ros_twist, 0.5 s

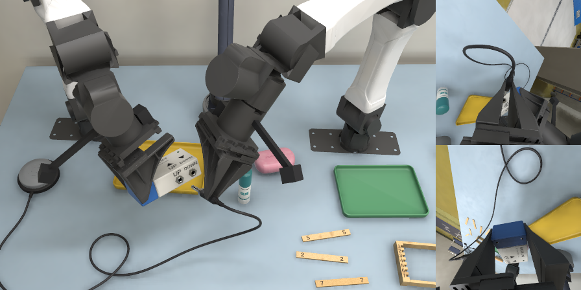R 320 -135 998, 15 41 -90, -69 -61 -39, 60. L 351 1 1048, 40 -50 -77, 26 -75 61, 11. Camera 725 35 1606, -64 -4 -76, -6 100 0

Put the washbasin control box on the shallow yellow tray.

right_twist: {linear: {x: 0.000, y: 0.000, z: 0.000}, angular: {x: 0.00, y: 0.00, z: 0.00}}
right_gripper: {position: 0.050}
left_twist: {linear: {x: -0.017, y: -0.025, z: -0.019}, angular: {x: -0.03, y: 0.08, z: -0.05}}
left_gripper: {position: 0.001}
